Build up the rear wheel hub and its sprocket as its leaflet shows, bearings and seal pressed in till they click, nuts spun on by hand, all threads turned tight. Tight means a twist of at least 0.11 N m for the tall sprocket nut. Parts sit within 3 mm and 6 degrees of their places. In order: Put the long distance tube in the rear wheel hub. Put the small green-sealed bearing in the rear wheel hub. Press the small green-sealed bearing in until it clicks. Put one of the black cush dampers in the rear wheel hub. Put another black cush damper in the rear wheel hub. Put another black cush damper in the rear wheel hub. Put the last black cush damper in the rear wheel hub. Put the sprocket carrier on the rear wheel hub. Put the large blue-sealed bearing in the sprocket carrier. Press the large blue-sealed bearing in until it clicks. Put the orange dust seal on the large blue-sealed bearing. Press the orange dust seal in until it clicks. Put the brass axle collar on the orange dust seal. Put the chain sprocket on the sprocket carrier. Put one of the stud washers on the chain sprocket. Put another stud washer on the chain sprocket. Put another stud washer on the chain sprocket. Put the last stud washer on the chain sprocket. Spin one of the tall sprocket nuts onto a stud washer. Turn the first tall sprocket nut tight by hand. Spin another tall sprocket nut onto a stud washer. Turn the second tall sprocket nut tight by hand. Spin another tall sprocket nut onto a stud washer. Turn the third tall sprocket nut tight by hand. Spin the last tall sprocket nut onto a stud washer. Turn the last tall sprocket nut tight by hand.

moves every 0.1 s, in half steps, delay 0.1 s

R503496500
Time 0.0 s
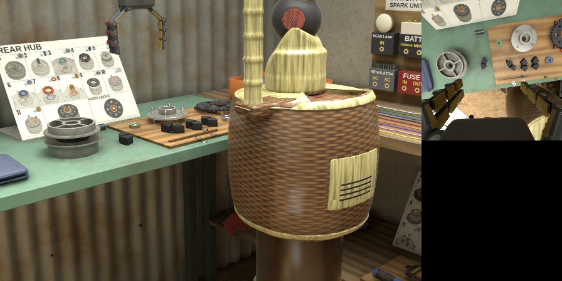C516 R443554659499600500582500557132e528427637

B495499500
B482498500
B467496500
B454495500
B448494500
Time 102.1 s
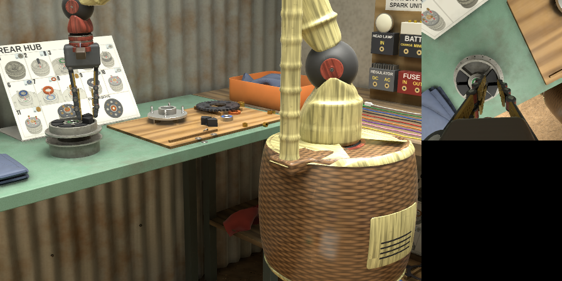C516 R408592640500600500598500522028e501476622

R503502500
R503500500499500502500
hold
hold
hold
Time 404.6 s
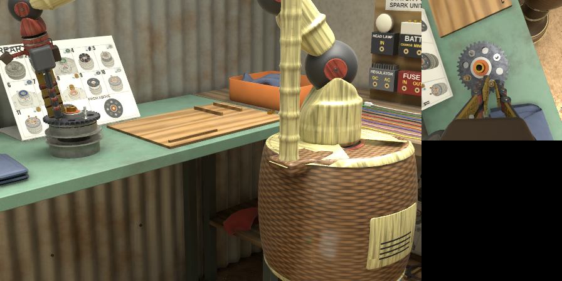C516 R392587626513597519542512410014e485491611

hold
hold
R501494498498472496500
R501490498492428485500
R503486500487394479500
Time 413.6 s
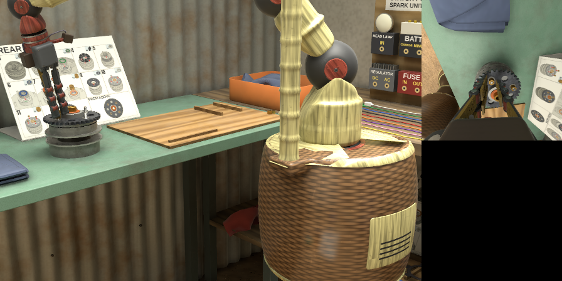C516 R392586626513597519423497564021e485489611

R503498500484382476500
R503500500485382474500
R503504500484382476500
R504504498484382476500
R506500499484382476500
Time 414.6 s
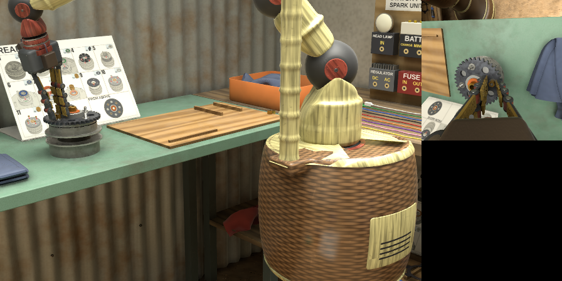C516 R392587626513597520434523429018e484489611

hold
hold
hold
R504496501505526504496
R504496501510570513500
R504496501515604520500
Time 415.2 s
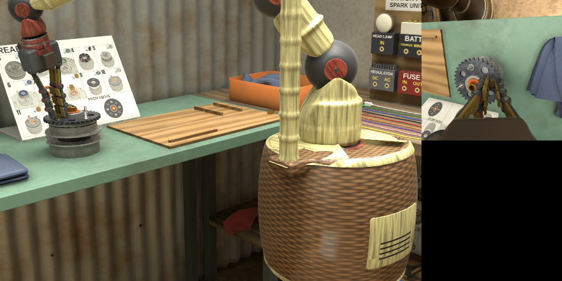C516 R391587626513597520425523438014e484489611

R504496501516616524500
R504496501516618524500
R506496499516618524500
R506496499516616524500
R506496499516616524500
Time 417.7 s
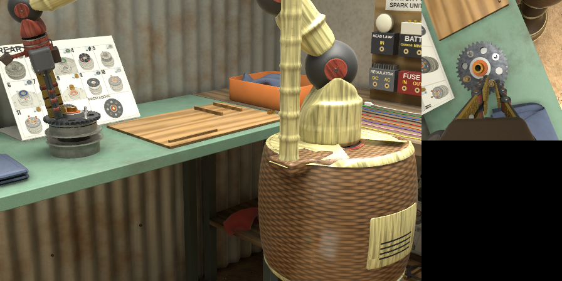C516 R392587626513597519536514408014e485491611

R503496503503500500510
R503496503503500500507
hold
hold
hold
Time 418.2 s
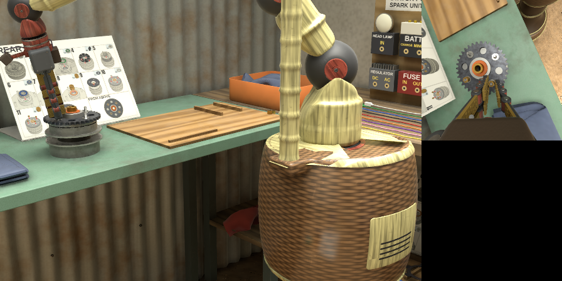C516 R392588626513597520535514407019e484491611

hold
R503496497498492499500
R503492497492452491500
R504488498487408481500
R504486501485386477500
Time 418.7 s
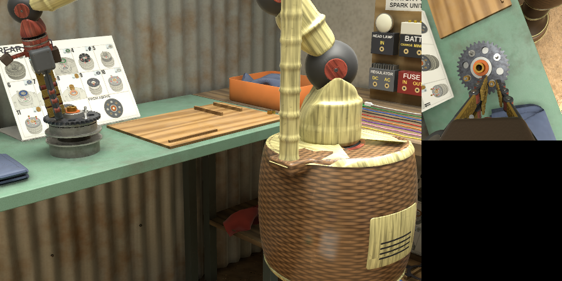C516 R392587626513597520555509417021e485491611

R503488500484382476500
R503492500484382476500
R503494500484382476500
R503496500484382476500
R503496500485382474500
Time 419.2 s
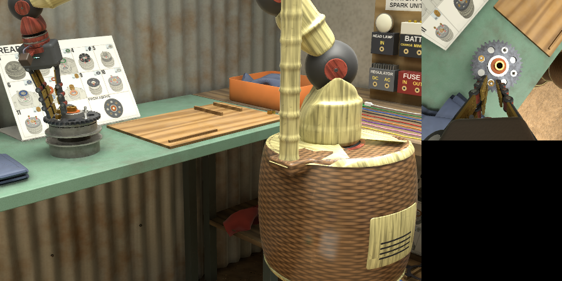C516 R392586626513597520599486508021e485490611

R504496501485382474500
R504496498484382476500
R504496498484382476500
R503496500484382476500
R503496500484382476500
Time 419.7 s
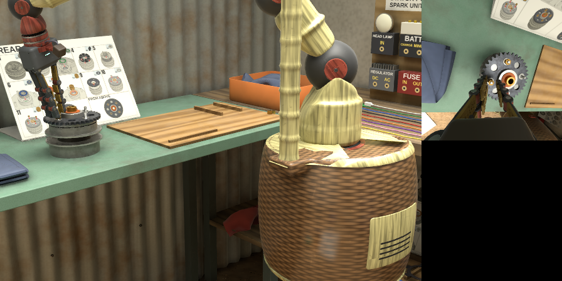C516 R392586626513597520536477590021e485489611

R503498500484382476500
R504498501485382474500
R503496500485382474500
R503496500484382476500
R504494498484382476500
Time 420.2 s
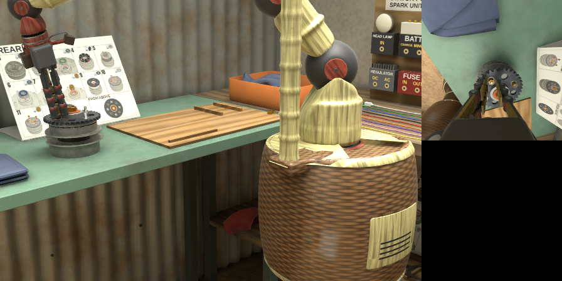C516 R392586626514597520434494575021e484489611

R506496499485384477500
R503500500485384477500
R503504500484382476500
R503506500482382475500
R503502500484382476500
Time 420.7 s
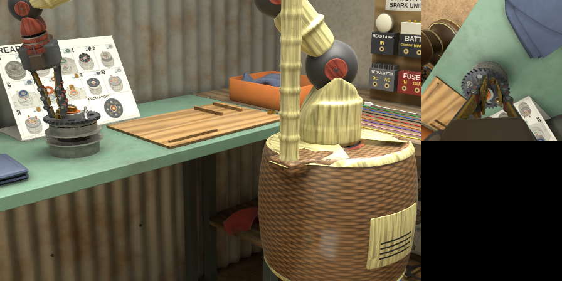C516 R392587626513597520404517479021e484489611

R503500500485390477491
R504496498490428487500
hold
R503496500500496500500
R504496501
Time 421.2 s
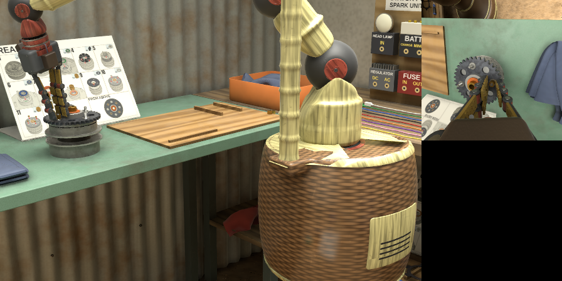C516 R392588626513597520438523425016e484489611

hold
R504494501502508501500
R504496501505546509496
R504496501512586517500
R504496501516608521500
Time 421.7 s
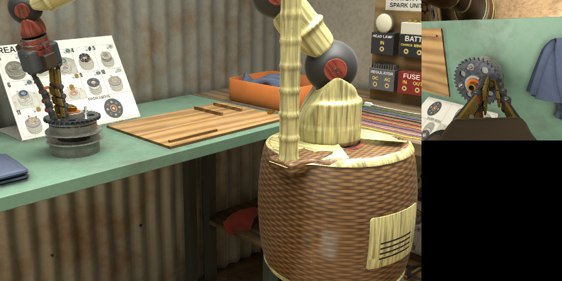C516 R392588626513597519423522440014e484489611

R504496501518612523500
R504496501516612524500
R506496499515612523500
R506496499515612523500
R504496501515612523500
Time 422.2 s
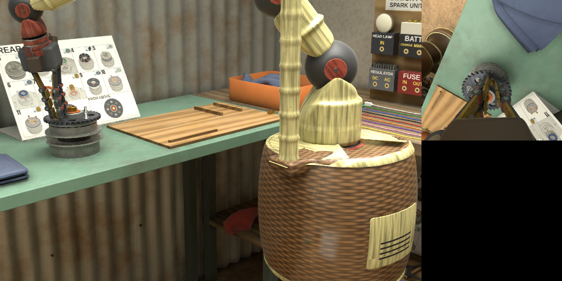C516 R392588626513597520407505536014e484490611

R503496500515612523500
R503496500515612523500
R503496500516612524500
R503496500516612524500
R503496500516610524500
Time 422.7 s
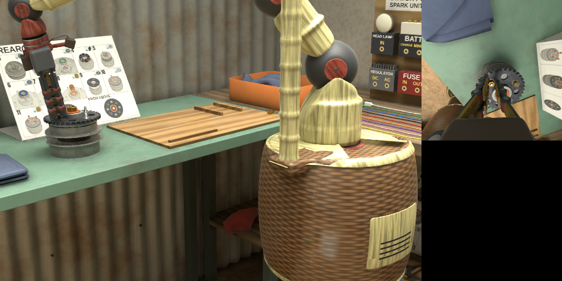C516 R392588626513597520481483597014e484490611

R503498500515610523500
R503498500515612523500
R503498500516612524500
R503498500516612524500
R501498498516612524500
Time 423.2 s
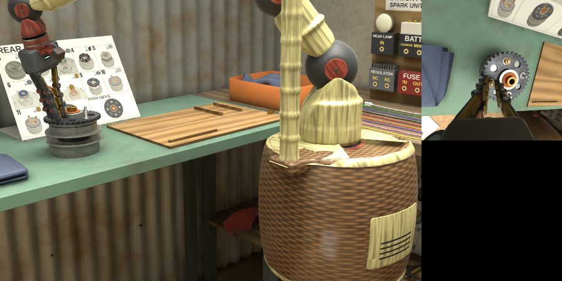C516 R392587626513597520574477564014e484491611

R501498498515612526500
R503498500516610524500
R503496500516610524500
R502496501516612524500
R502496501515612526500
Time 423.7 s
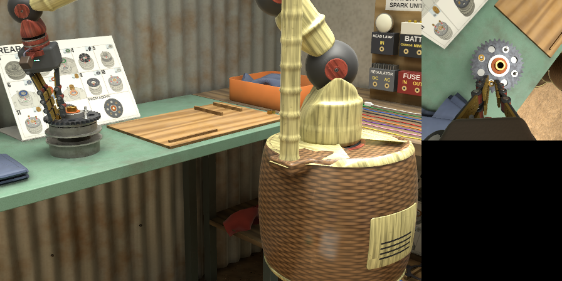C516 R392588626514597520595493469014e484491611

R502496501515612526500
R503496500516610524500
R503496500515604523500
R504496501511568515500
hold
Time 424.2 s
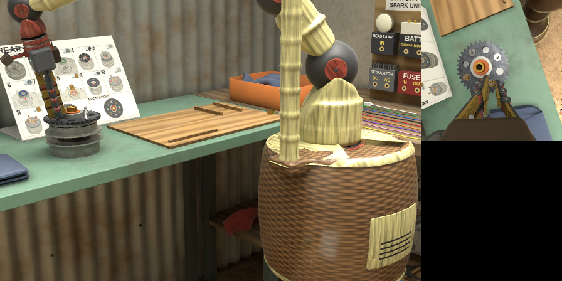C516 R392588626513597519528515405014e484491611

R504496501502504501500
hold
R503496503500500500510
R503496503500500500507
hold
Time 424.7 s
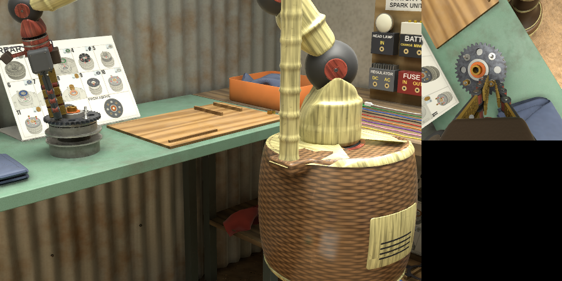C516 R392588626513597519523516404014e484491611

hold
hold
hold
R504496498500494500500
R504494498498474496500
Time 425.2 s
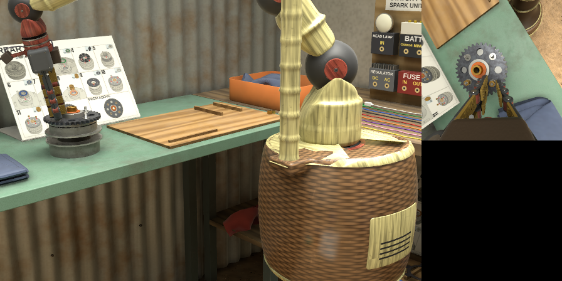C516 R392588626513597520523516404021e484491611

R504492498495454491500
R503490500492442488500
R503490500490436487500
R503490500488418483500
R503490500487398479500
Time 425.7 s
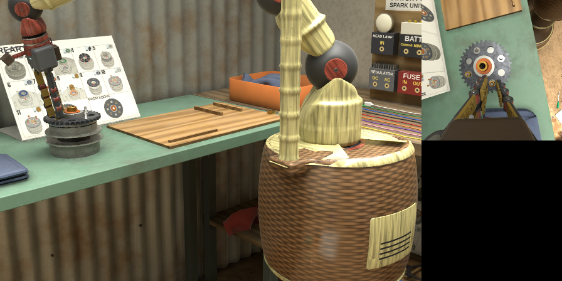C516 R392586626513597520565507424021e485490611

R503492500484386476500
R504496498484382476500
R503498500484382476500
R503496500484382476500
R503494500484382476500
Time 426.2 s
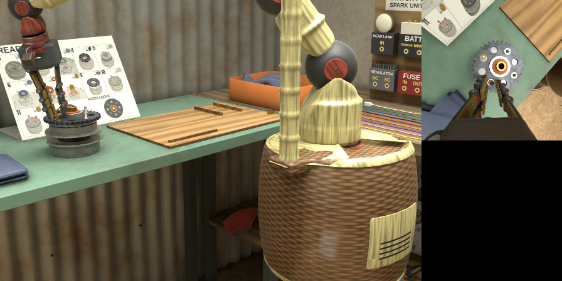C516 R392586626513597520597483517021e485490611

R503496500484382476500
R503496500484382476500
R504496501484382476500
R504496501484382476500
R504496498485382474500
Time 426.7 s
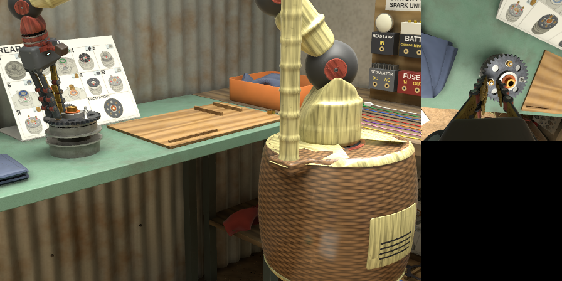C516 R392586626513597520537477590021e485489611

R504498498486382476500
R503498500485382477500
R503494500484384476500
R503494500484384476500
R503498500484382476500
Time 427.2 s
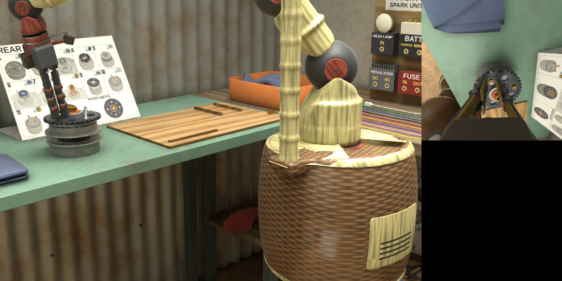C516 R392586626513597520436493576021e485489611

R503502500484382476500
R504504498484382476500
R504504498484382476500
R503502500484382476500
R503498500485390477491
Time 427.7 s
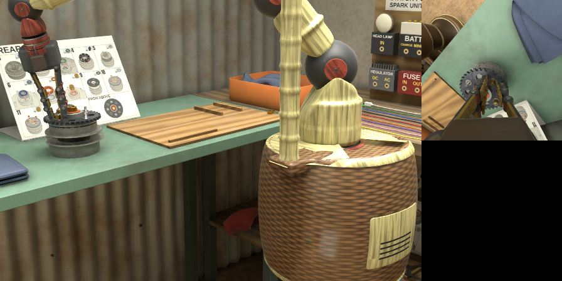C516 R392587626513597519406518471021e484490611

R504498501492428485500
hold
R504496498
hold
hold
